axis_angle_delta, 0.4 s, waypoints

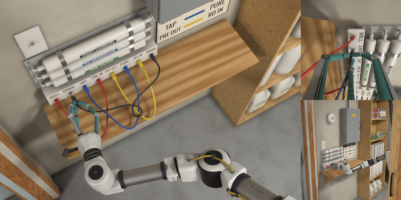R 849 159 874, 98 -15 -16, 6 -50 86, 7, tips 0 -9 199, 9 6 199, -9 5 199. Base. Camera 234 211 2092, 37 -21 -90, -49 -87 0

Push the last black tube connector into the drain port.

position: 1.7 -0.1 0.1; rotation: 0.13 0.07 -0.99 0.1; gripper: 0.0; thumb: 0.0 0.7 -0.2; index: -0.9 -0.5 -0.3; middle: 0.8 -0.4 -0.3
base: 0.0 0.0 0.0
